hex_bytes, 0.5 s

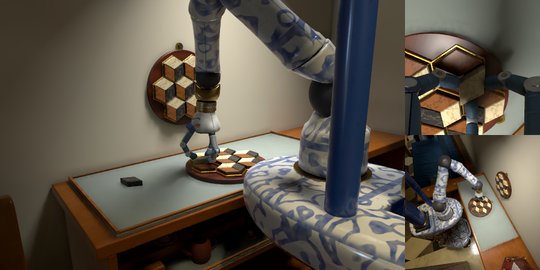R -7 326 958, -8 100 1, -54 -5 84, 37, tips 0 -28 133, 22 13 132, -23 13 133. Base. Camera 374, -1 25 97, 100 3 0

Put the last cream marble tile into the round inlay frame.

8217E384B8007F77F9BF58007C981381A82F8187E3839815800800800
